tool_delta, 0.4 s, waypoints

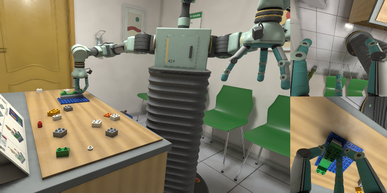R -392 241 1039, -2 100 4, 57 5 -82, 18, tips 0 -37 146, 6 5 144, -5 5 144. L 319 49 486, 0 100 0, -98 0 22, 142, tips 0 82 147, 71 -41 147, -71 -41 147. Base. Camera 298, 1 23 97, 100 -6 0

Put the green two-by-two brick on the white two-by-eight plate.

R500500510500500500501t500531487i474483476m527482475 L500500500 B500500500
